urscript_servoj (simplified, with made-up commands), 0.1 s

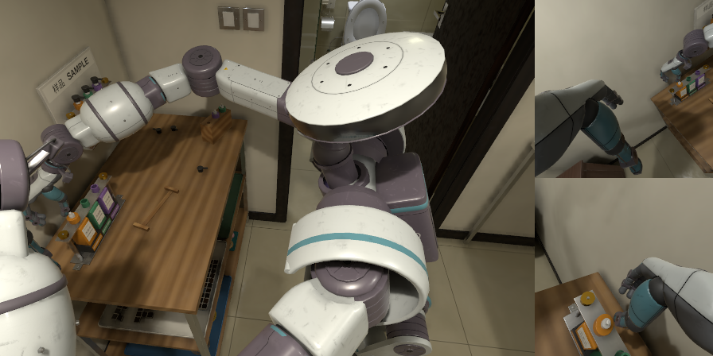R joints 122 23 -108 74 88 -42 20, 913 17 982, 0 0 -100, 82 58 0, 41, tips 22 28 153, 34 89 154, 9 89 154. L joints 100 57 -30 121 73 -113 46, 608 307 1307, 0 0 -100, -100 0 0, 119, tips 21 14 152, 30 -130 154, 6 -130 154. Torso joints 455. Base. Camera 157 497 1761, 14 -70 -70, -98 -20 1
right: servoj([2.1333, 0.4047, -1.8843, 1.2924, 1.5366, -0.7249, 0.3517])
right: rq_move(167)
right: set_thumb([0.022, 0.028, 0.153])
right: set_index([0.034, 0.089, 0.154])
right: set_middle([0.009, 0.089, 0.154])
left: servoj([1.7449, 0.9886, -0.5177, 2.1132, 1.2666, -1.9729, 0.8098])
left: rq_move(0)
left: set_thumb([0.021, 0.014, 0.152])
left: set_index([0.030, -0.130, 0.154])
left: set_middle([0.006, -0.130, 0.154])
set_torso([0.455])
set_base([0.000, 0.000, 0.0000])

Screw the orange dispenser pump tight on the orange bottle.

right: servoj([2.1505, 0.4551, -1.8984, 1.3978, 1.4757, -0.7205, 0.4314])
right: rq_move(166)
right: set_thumb([0.021, 0.027, 0.153])
right: set_middle([0.009, 0.090, 0.154])
left: servoj([1.7426, 0.9911, -0.5163, 2.1136, 1.2677, -1.9717, 0.8089])
set_base([0.000, 0.000, 0.0005])
